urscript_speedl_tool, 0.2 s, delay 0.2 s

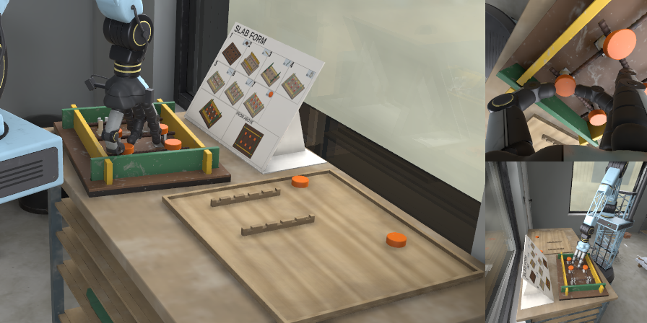R -225 691 1690, -1 100 1, 37 -1 93, 32, tips 0 -30 157, 30 102 174, 0 25 159, -30 95 176. Camera 1556, 2 39 92, 100 -6 0

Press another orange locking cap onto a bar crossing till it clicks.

speedl(in_tool([0.001, 0.000, -0.006, 0.00, 0.00, 0.00]), a=5)
rq_move(199)
set_thumb([0.000, -0.030, 0.010])
set_index([0.000, -0.010, 0.008])
set_middle([0.000, 0.050, 0.018])
set_ring([0.000, 0.000, 0.000])
